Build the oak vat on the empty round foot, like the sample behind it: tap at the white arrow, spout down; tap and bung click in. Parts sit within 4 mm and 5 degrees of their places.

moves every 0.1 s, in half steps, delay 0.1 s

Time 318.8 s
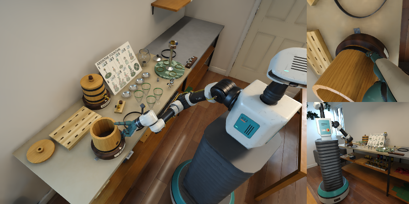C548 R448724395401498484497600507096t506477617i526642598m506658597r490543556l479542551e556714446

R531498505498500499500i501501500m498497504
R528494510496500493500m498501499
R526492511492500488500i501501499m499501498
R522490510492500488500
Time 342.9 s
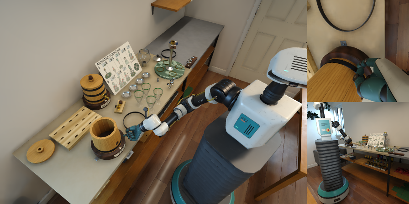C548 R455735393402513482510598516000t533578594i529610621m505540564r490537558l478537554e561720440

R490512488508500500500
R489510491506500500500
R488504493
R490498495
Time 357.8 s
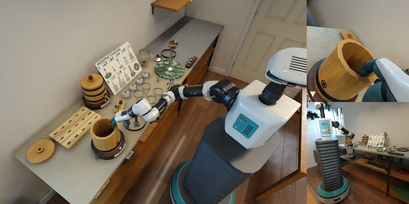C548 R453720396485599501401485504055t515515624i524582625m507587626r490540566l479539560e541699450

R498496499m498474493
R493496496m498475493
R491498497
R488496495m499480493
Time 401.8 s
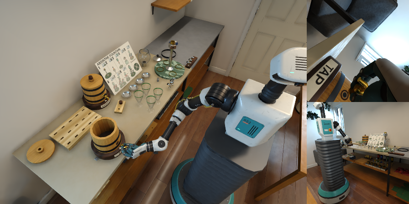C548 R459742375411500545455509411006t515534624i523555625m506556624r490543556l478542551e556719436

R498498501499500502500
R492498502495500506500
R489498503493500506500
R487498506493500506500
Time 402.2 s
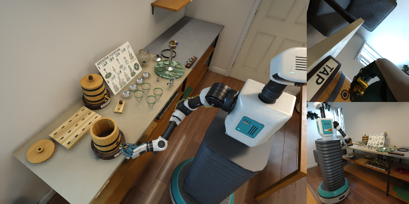C548 R458742375411499545455506411006t515534624i524555625m506556624r490543556l478542551e555718437

R489498505493502506500
R490498503493502506500t500510497i498494498
R490496503t500511497i498493498m500496499
R489498505t501512496m500496498
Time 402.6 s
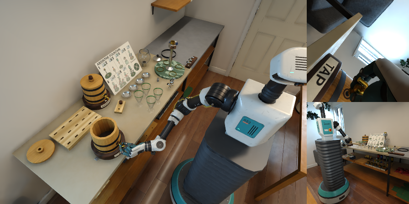C548 R455742377411498546454500411006t514534624i523555625m506556624r490543556l478542551e554718436

R490498507
R489498505
R489498505
R491498505
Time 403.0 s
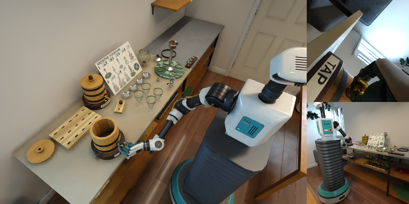C548 R453742378411498546454499411006t514535624i523555625m506556624r490543556l478542551e552717437

R495498504
hold
hold
hold
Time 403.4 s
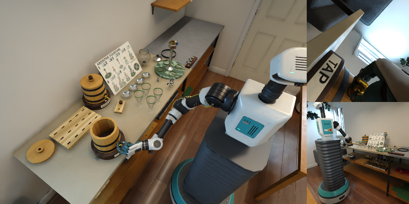C548 R452742379411498546454500411006t514535624i523555625m506556624r490543556l478542551e551716437

R502496499502500499500
R500498500504500499500
R493498504
R488498508t501511497i498492497m500496499
R485498511
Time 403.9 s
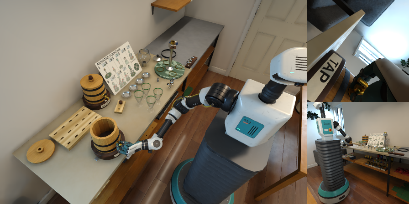C548 R451742379411498546454501411006t514535624i523555625m506556624r490543556l478542551e551716437

R481500512
R481500512
R485500511t502513496i499495498m500496499
hold
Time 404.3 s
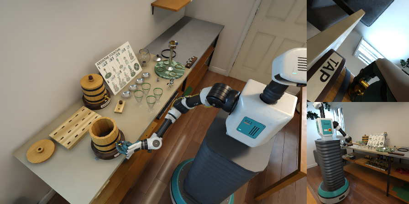C548 R450742379411498545455501411006t514534624i523555625m506556624r490543556l478542551e549715438

hold
R492500507
R497500503
R504500499
R511498495
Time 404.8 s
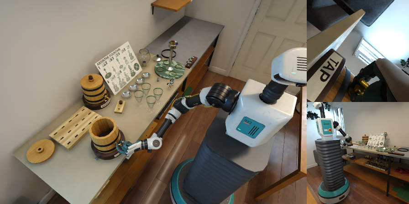C548 R450742379411497546454501411006t514535624i523555625m506556624r490543556l478542551e550715438

R513498494
hold
hold
R503498497t501506499i500496499m500497499
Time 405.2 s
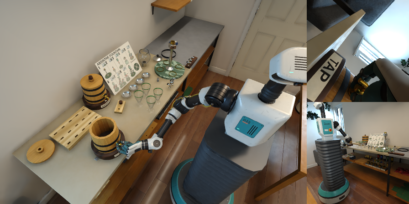C548 R451742379411498546454501411006t514535624i523556626m506557625r490543556l478542551e551716438

R499498498t500499500i500499500m500500499
Rt500498500i500502500m500502500
Rt500496500i500505500m500504500
Rt500490499i501513499m500511500r500499502l500499501
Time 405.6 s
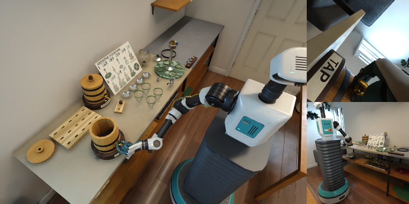C548 R451742379411498546454501411010t514533624i524557626m506559625r490543556l478542551e551716437

R503498497t501480500i500522500m500520501r501497503l501498505
R516496491t501484500m500517500r500498506l501499504
R530494481m500510500r500499504l501498504
R540492473l500499504
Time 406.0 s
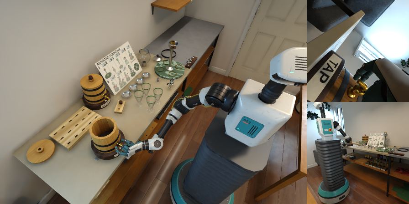C548 R453742378411498546454501411048t515515624i524578626m506578625r490540560l478540555e551716437

R547492469r500500502l500500504
R556492464r500500502
R562494463r500500502
R556494464r500500502l501500501
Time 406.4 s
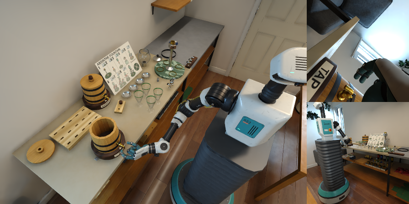C548 R465741371411498546454501411051t515514624i524580626m506579625r490540563l478539559e562722433

R542494473r500500502
R523494485r500500502
hold
R499498498
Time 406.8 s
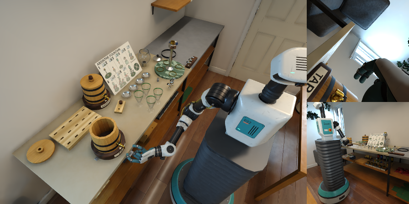C548 R470741368411498546454501411051t515514624i524580626m506579625r490540566l479539560e567724431

hold
hold
hold
R501478496494498500500t500505500i500495500m500495500
R500460492485496498500
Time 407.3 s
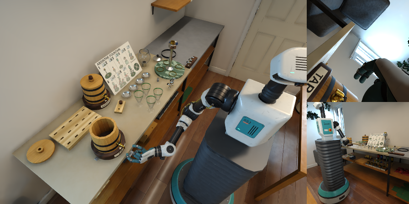C548 R470741368411498546454501411051t515514624i524580626m506579625r490540566l479539560e567724431

R498446488472492498500t500505500i500494500m500495500
R498444486460488498500t500504500i500494500m500495500
R497444484453486497500t500504500i500494500m500495500
R497450484453488497500i500494500m500495500
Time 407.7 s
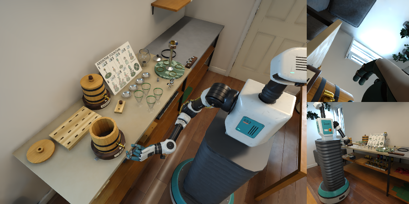C548 R469731365408509539460482410037t515520624i524571626m506572625r490540566l479539560e562720437

R498462486463490496500t500504500i500494500m500495500
R498474488474492497500t500504500i500494500m500495500
R500486492485496500500t500504500i500494500m500495500
R501492496t500504500i500494500m500495500
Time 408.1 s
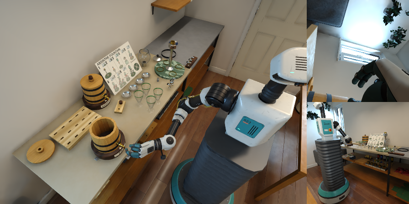C548 R469724363406520529465461415025t515524624i524564626m506566625r490540566l479539560e558717440

Rt500504500i500494500m500495500
Rt500504500i500495500m500495500
R501498498t500505500m500495500
Rt500505500m500496500
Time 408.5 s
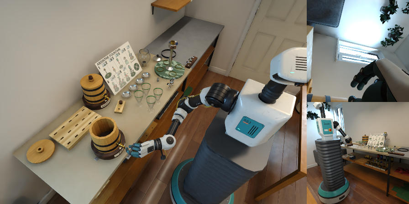C548 R469724362406520529465460415014t515529624i524557626m506559625r490540566l479539560e558717440

Rt500505500 B500500496
Rt500505500 B500501483
Rt500505500 B501501465
Rt500509497i499495498m500495498r500500499l500500499 B501502448
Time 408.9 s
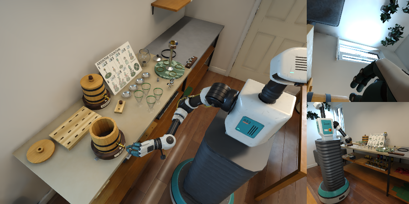C548 R469724367407520532463460416006t516535624i524556626m506556625r490540566l479539560e561717442

Rt500501500i500499500m501500500r500500501l500499500 B501502438
Rt499499501i500501500l500499500 B501502434
Rm500502501r500500501l501500500 B501502438
Rl500501500 B501502447
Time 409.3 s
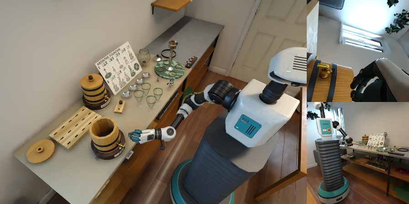C548 R471724392414519548449460424002t515538624i523555625m507556625r490540567l479538560e575717450

B500501463
B500500481
hold
hold
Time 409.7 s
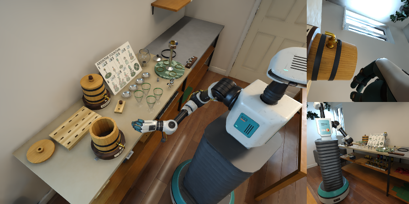C548 R474724406419519555442460429003t515537625i523556625m506556625r490540567l478539560e581717453

hold
hold
hold
hold
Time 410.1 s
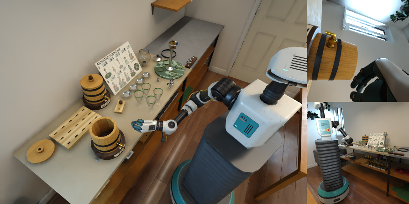C548 R473724405419519555442460429003t515537625i523556625m506556625r490540567l478539560e581717453

hold
R498502494489496503500
R495508491475492506500
R492514488461488508500
R492516486453486510500
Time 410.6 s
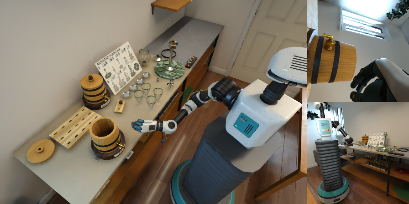C548 R473725404417522551445453431003t515537625i523556625m506556625r490540567l478539560e580716454

R491520484447486512500
R488520483445484512500
R488522483443484513500
R489522485445484512500
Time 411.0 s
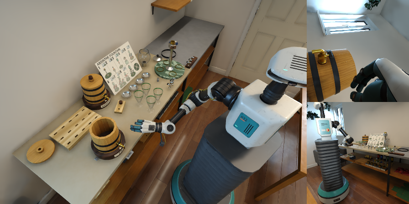C548 R470730400410531530457424451003t515537625i523556625m506556625r490540567l478539560e578716454

R492520486449486511500
R492516486455486509500
R492514488464488507500
R493510490470492505500
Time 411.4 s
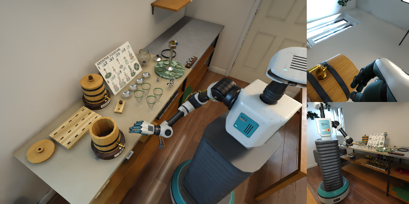C548 R468734397406531512467410473003t515537625i523556625m506556625r490540567l478539560e577718451

R491510492474492504500
R487510491475492506500
R481508491476494505500
R477506492480494504500
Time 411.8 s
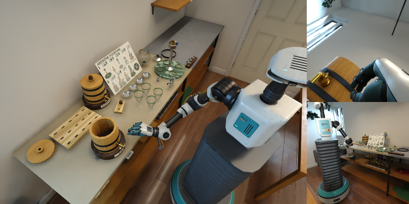C548 R466737395404528499472404492003t515537625i523556625m506556625r490540567l478539560e574721446

R484504494488496502500
R493500496
hold
hold
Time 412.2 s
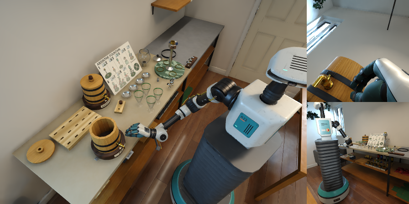C548 R463738394404527495473404498003t515537625i523556625m506556625r490540567l478539560e572721444

Ri498507500m498508500
Ri497511500m498512499
Ri497519502m499515501
Ri499524502m500523505
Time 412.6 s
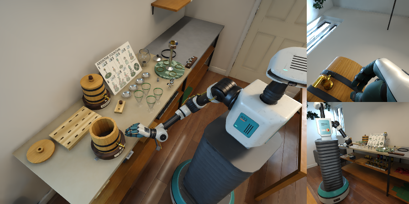C548 R463738394404527495473404498012t515537625i521564625m504565625r490540567l478539560e572721444

Ri501524501m500523504
Ri502524498m500524502
Ri503523495m500525498
Ri502521494m500525496
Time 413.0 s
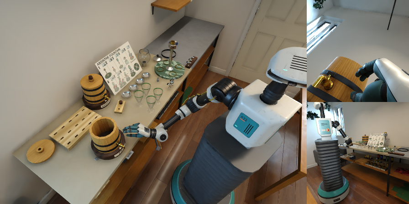C548 R463738394404527495473404498043t515537625i522596626m505594629r490540567l478539560e572721444

Ri502519493m500524494
Ri501517491m500524491
Ri501512493m500523489
Ri501509494m500522486
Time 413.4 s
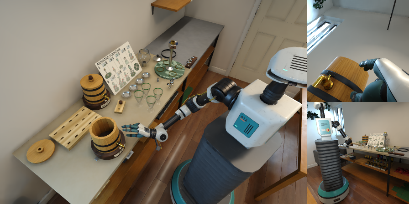C548 R463738394404527495473404498071t514537625i524620618m504627621r490540567l478539560e572721444

Ri501509494m500518486
R495496497i501509494m500513489
R489494497i501508493m500508492
R484492496i501508493m500505496
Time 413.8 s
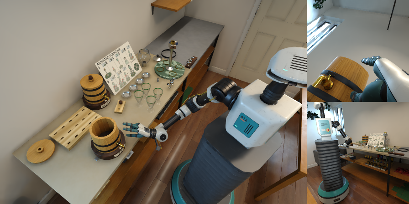C548 R462738394404527495473404498086t515538625i525629612m504649606r490540567l478539560e572721444

R484492496i501508493
R484494496i501508493
R484494496i501507492
R482494497i501507492
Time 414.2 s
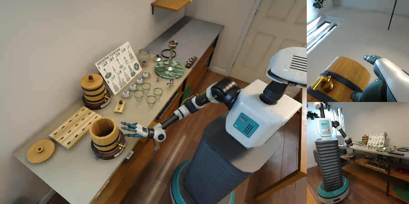C548 R458737394404527495473404498093t515538625i526637604m504654602r490540567l478539560e569721443

R480496498i501507492
R479496498
R480496498i500503496
R484494496i500500499
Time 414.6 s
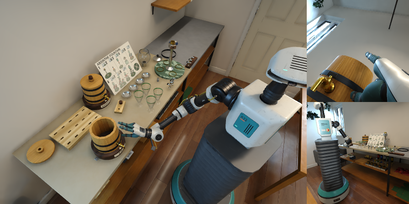C548 R454737394404527495473404498096t515538625i527644596m504654602r490540567l478539560e566721441

R487494498
R491488498i500502497
R491486498
R491486498499500502500t500502499
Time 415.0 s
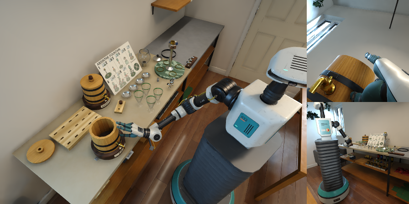C548 R452736394404527495473404498096t515535625i527642599m504654602r490540567l478539560e565721441

R491486498
R491488498
R491488497
hold
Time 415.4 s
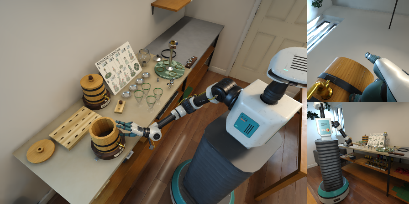C548 R452734394404527494473404499096t515532626i527642599m504654602r490540567l478539560e565720441

hold
hold
R493492498
R493490498
R495488497
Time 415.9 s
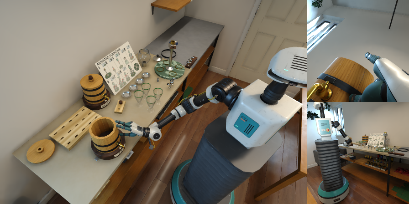C548 R452733394404527494473404499096t515531626i527642599m504654602r490540567l478539560e564720442

R495488497
hold
hold
R495492497
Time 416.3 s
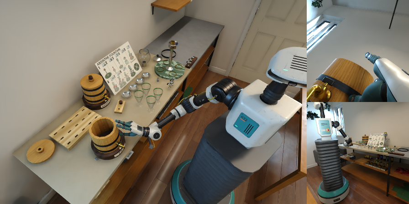C548 R452732394404527495473404499096t515530626i527642599m504654602r490540567l478539560e564720442

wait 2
R495490497
R493488498
R493486498
R493486498
hold
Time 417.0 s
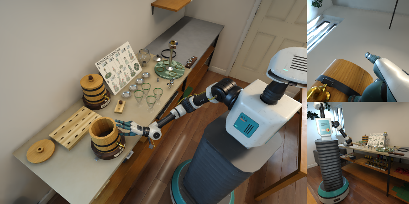C548 R452732394404527494473404499096t515528626i527642599m504654602r490540567l478539560e564720443

hold
hold
R497496497
R499502498
R501506498
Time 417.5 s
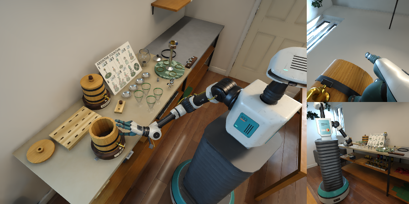C548 R452732394404527495473404499096t514530626i527642599m504654602r490540567l478539560e564720442

R503506497
R508504498
R510504499
R516508497
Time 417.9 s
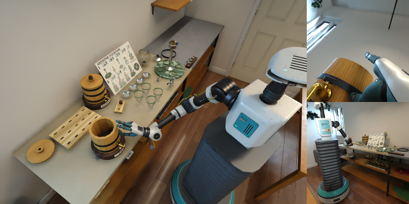C548 R453734394404526495474404499096t515537624i527642599m504654602r490540567l478539560e565720442

R518514499
R516526499
R512540498501500502500
R510550497
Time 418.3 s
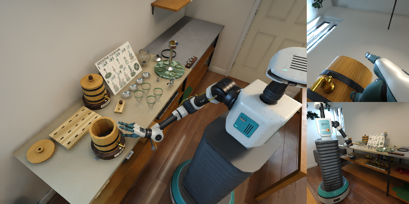C548 R456739394404526495474403499096t515537624i527642599m504654602r490540567l478539560e567722440

R508550498501500502500
R501542498
R495530497
R495514497
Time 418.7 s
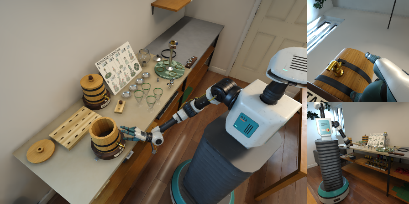C548 R456748394403525495475403499096t515537624i527642599m504654602r490540567l478539560e567724436

R499504498500500500500
R502498499
hold
hold
hold
